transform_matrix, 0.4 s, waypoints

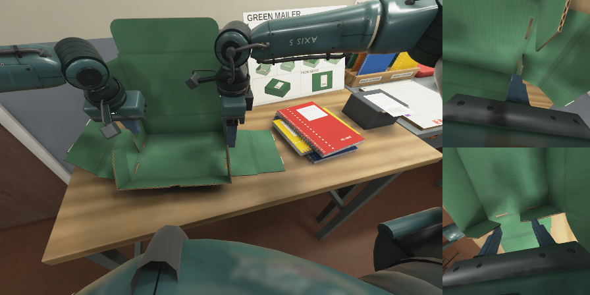R 449 -128 78, 1 0 -100, 98 -20 1, 63. L 527 110 77, 34 -7 -94, 18 98 -1, 0. Base. Head -14 46. Camera 107 -20 396, 67 -17 -72, -24 -97 0
right matrix: 0.204 0.979 0.011 0.449 0.979 -0.204 0.001 -0.128 0.003 0.011 -1.000 0.078; gripper: 0.063
left matrix: -0.925 0.176 0.337 0.527 0.163 0.984 -0.067 0.110 -0.343 -0.007 -0.939 0.077; gripper: 0.000
base: 0.000 0.000 0.000
head: -0.245 0.806

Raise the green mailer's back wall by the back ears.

right matrix: 0.204 0.979 -0.002 0.455 0.979 -0.204 0.001 -0.129 0.001 -0.002 -1.000 0.071
left matrix: -0.955 0.169 0.242 0.526 0.157 0.985 -0.067 0.139 -0.249 -0.026 -0.968 0.105; gripper: 0.015
head: -0.243 0.803
